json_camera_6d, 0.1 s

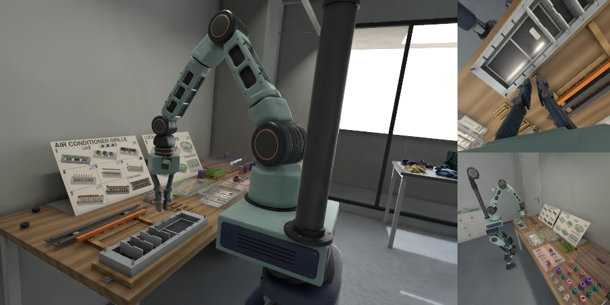R -235 185 898, -8 98 17, -83 3 -55, 14. Base. Camera 1211, 8 -98 -17
{"arm": {"position": [-0.235, 0.185, 0.898], "rotation": [0.545, 0.185, -0.818, -0.835, 0.029, -0.550], "gripper": 0.014}, "base": [0.000, 0.000, 0.000]}

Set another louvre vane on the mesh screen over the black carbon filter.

{"arm": {"position": [-0.245, 0.173, 0.957], "rotation": [0.310, 0.192, -0.931, -0.947, -0.027, -0.321], "gripper": 0.017}, "base": [0.000, 0.000, 0.000]}
